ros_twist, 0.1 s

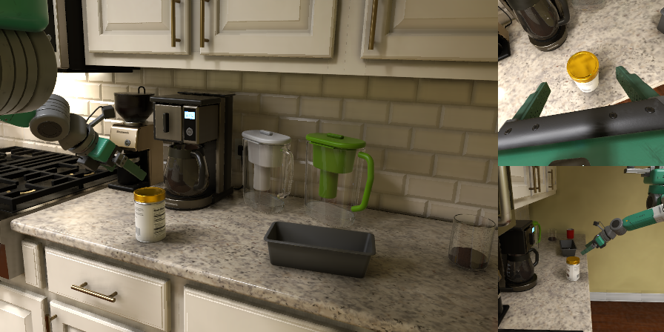R 456 209 199, 76 -16 -63, -21 -98 0, 108. Camera -300 -469 454, 88 41 -24, 42 -91 3

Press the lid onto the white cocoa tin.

finished: true
